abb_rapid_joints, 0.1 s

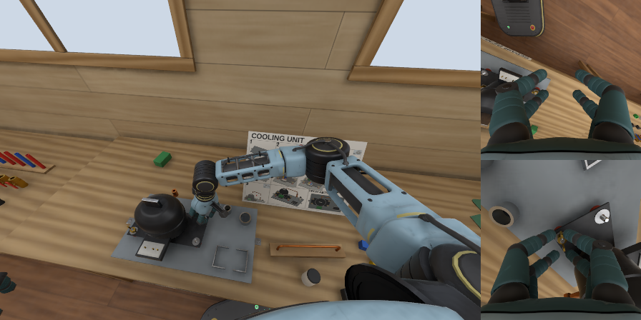R joints 77 19 -97 96 76 -70 -47, 420 29 66, 3 17 -99, -60 79 12, 10, tips 18 -15 130, 19 11 131, -19 15 131, -19 -10 130. L joints 72 118 -63 137 104 -92 -69, 268 409 250, 0 0 -100, 0 100 0, 40, tips 18 28 131, 19 -28 131, -19 -28 131, -19 28 131. Torso joints 772. Base. Camera 130 -20 624, 67 -20 -72, -28 -96 0
T_ROB_R: MoveAbsJ [76.6,18.8,-97.5,96.1,76.0,-69.9,-47.5], vmax, fine, tool0;
T_ROB_R: g_MoveTo 9.8;
T_ROB_R: Set_thumb [18.5,-14.8,130.3];
T_ROB_R: Set_index [18.6,11.3,130.6];
T_ROB_R: Set_middle [-18.6,15.3,131.1];
T_ROB_R: Set_ring [-18.6,-9.8,129.7];
T_ROB_L: MoveAbsJ [72.5,118.0,-62.8,136.7,104.2,-92.0,-68.9], vmax, fine, tool0;
T_ROB_L: g_MoveTo 39.8;
T_ROB_L: Set_thumb [18.4,28.2,130.8];
T_ROB_L: Set_index [18.6,-27.9,131.0];
T_ROB_L: Set_middle [-18.6,-28.0,130.9];
T_ROB_L: Set_ring [-18.6,27.7,131.1];
Set_torso [772.3];
Set_base [0.0,0.0,0.0];

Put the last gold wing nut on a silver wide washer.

T_ROB_R: MoveAbsJ [78.3,31.8,-96.4,109.9,76.9,-72.7,-40.7], vmax, fine, tool0;
T_ROB_R: g_MoveTo 22.4;
T_ROB_R: Set_thumb [18.5,-18.8,131.3];
T_ROB_R: Set_index [18.6,19.4,131.0];
T_ROB_R: Set_middle [-18.6,19.1,131.5];
T_ROB_R: Set_ring [-18.6,-18.4,130.2];
T_ROB_L: MoveAbsJ [72.5,117.9,-62.7,136.8,104.2,-92.0,-68.7], vmax, fine, tool0;
T_ROB_L: g_MoveTo 40.3;
T_ROB_L: Set_thumb [18.4,28.3,130.8];
T_ROB_L: Set_index [18.6,-28.2,131.0];
T_ROB_L: Set_middle [-18.6,-27.6,131.1];
T_ROB_L: Set_ring [-18.6,27.8,131.1];
